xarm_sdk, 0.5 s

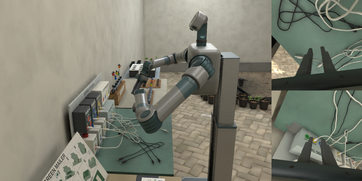R 537 -333 202, 46 30 -84, -54 84 0, 25. L 414 60 122, -8 -38 -92, 98 -21 0, 25. Base. Camera 288 1671 887, 11 -94 -31, -99 -11 -3
right.set_servo_cartesian([537.2, -333.0, 201.7, -180.0, 33.1, -147.2])
right.set_gripper_position(169)
left.set_servo_cartesian([413.5, 60.4, 122.1, -179.9, 22.9, 78.1])
left.set_gripper_position(169)
base.move(0.0, 0.0, 0.0)

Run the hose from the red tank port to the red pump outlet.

right.set_servo_cartesian([498.0, -402.5, 194.7, -180.1, 35.3, -144.7])
left.set_servo_cartesian([384.3, -69.2, 94.3, -179.8, 18.1, 52.2])
